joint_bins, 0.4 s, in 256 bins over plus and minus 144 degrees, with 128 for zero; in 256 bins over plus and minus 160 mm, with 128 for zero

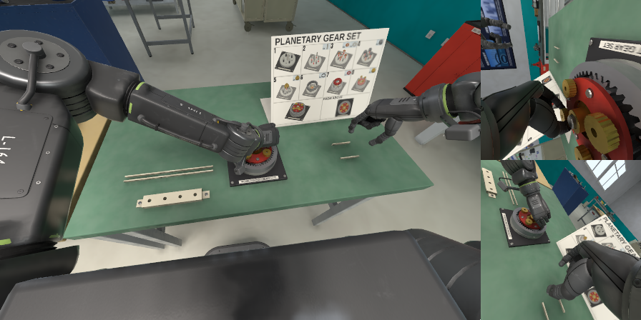R joints 124 106 -102 133 101 -74 -5, 352 -341 182, 1 0 -100, 82 58 1, 25, tips 12 13 105, 12 66 106, 5 36 62, -9 33 55, -18 33 50. L joints 105 9 -117 116 24 -46 39, 456 -126 78, 71 -2 -71, 3 100 -1, 11, tips 12 -21 104, 14 -52 105, 5 -37 59, -8 -34 53, -17 -33 48. Torso joints 644. Base. Head -7 57. Camera 122 -10 481, 54 -6 -84, -12 -99 0

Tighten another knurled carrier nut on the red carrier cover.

128 128 128 128 128 128 128 80 128 128 128 128 128 128 128 128 128 128 128 128 128 128 128 129 131 126 127 127 138 123 0 128 127 127 128 128 128 128 128 126 128 128 126 128 128 126 128 128 128 128 128 128
